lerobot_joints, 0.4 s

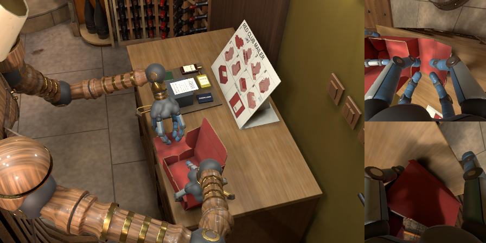R joints 43 85 -121 106 82 -47 -113, 607 -114 854, 1 29 -96, -100 6 0, 138, tips 0 -81 179, 122 0 175, 0 77 179, -123 0 175. L joints 65 32 -79 108 60 -95 -13, 600 158 881, 2 -50 -87, -72 60 -36, 37, tips 0 28 179, 29 0 179, 0 -28 180, -29 0 179. Torso joints 411. Base. Camera 224 -901 2329, 24 59 -77, 93 -38 0
{"right_j1.pos": 43.1, "right_j2.pos": 84.7, "right_j3.pos": -120.6, "right_j4.pos": 106.4, "right_j5.pos": 82.1, "right_j6.pos": -46.6, "right_j7.pos": -112.6, "right_grip.pos": 71, "right_thumb_x.pos": 0.0, "right_thumb_y.pos": -80.7, "right_thumb_z.pos": 178.8, "right_index_x.pos": 121.7, "right_index_y.pos": 0.2, "right_index_z.pos": 175.0, "right_middle_x.pos": 0.1, "right_middle_y.pos": 76.8, "right_middle_z.pos": 179.2, "right_ring_x.pos": -123.4, "right_ring_y.pos": -0.2, "right_ring_z.pos": 174.5, "left_j1.pos": 65.2, "left_j2.pos": 32.4, "left_j3.pos": -79.0, "left_j4.pos": 107.6, "left_j5.pos": 60.4, "left_j6.pos": -95.2, "left_j7.pos": -12.7, "left_grip.pos": 19, "left_thumb_x.pos": 0.0, "left_thumb_y.pos": 28.1, "left_thumb_z.pos": 179.3, "left_index_x.pos": 29.1, "left_index_y.pos": -0.1, "left_index_z.pos": 179.2, "left_middle_x.pos": 0.1, "left_middle_y.pos": -28.5, "left_middle_z.pos": 179.6, "left_ring_x.pos": -29.4, "left_ring_y.pos": 0.4, "left_ring_z.pos": 179.1, "t1.pos": 411.4, "forward.pos": 0.0, "left.pos": 0.0, "turn_left.pos": 0.0}

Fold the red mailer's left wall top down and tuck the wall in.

{"right_j1.pos": 43.1, "right_j2.pos": 84.7, "right_j3.pos": -120.6, "right_j4.pos": 106.3, "right_j5.pos": 82.3, "right_j6.pos": -46.6, "right_j7.pos": -112.8, "right_grip.pos": 63, "right_thumb_x.pos": 0.0, "right_thumb_y.pos": -63.1, "right_thumb_z.pos": 178.1, "right_index_x.pos": 120.6, "right_index_y.pos": 0.2, "right_index_z.pos": 175.6, "right_middle_x.pos": 0.9, "right_middle_y.pos": 54.5, "right_middle_z.pos": 177.1, "right_ring_x.pos": -128.7, "right_ring_y.pos": -0.2, "right_ring_z.pos": 170.6, "left_j1.pos": 72.7, "left_j2.pos": 32.4, "left_j3.pos": -75.8, "left_j4.pos": 101.6, "left_j5.pos": 70.8, "left_j6.pos": -95.8, "left_j7.pos": -24.6, "left_grip.pos": 9, "left_thumb_x.pos": 0.0, "left_thumb_y.pos": 22.4, "left_thumb_z.pos": 179.5, "left_index_x.pos": 22.5, "left_index_y.pos": -0.1, "left_index_z.pos": 178.9, "left_middle_x.pos": 0.1, "left_middle_y.pos": -21.7, "left_middle_z.pos": 178.6, "left_ring_x.pos": -22.8, "left_ring_y.pos": 0.4, "left_ring_z.pos": 178.8, "t1.pos": 411.1, "forward.pos": -0.1, "left.pos": -0.1, "turn_left.pos": 0.0}
